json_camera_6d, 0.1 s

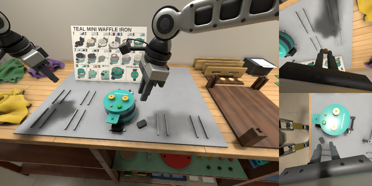R 11 3 373, -25 75 61, -20 -66 73, 26. L -344 -60 439, 14 57 81, -83 -38 41, 14. Base. Head 1 42. Camera 406, 0 -74 -67
{"right": {"position": [0.011, 0.003, 0.373], "rotation": [-0.947, -0.065, -0.316, -0.198, -0.657, 0.728], "gripper": 0.026}, "left": {"position": [-0.344, -0.060, 0.439], "rotation": [-0.541, 0.727, -0.422, -0.829, -0.378, 0.413], "gripper": 0.014}, "base": [0.000, 0.000, 0.000], "head": [0.018, 0.733]}

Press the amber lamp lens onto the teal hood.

{"right": {"position": [0.011, 0.003, 0.373], "rotation": [-0.946, -0.064, -0.316, -0.198, -0.658, 0.727], "gripper": 0.026}, "left": {"position": [-0.344, -0.061, 0.440], "rotation": [-0.541, 0.726, -0.424, -0.829, -0.377, 0.412], "gripper": 0.000}, "base": [0.000, 0.000, 0.039], "head": [0.018, 0.733]}
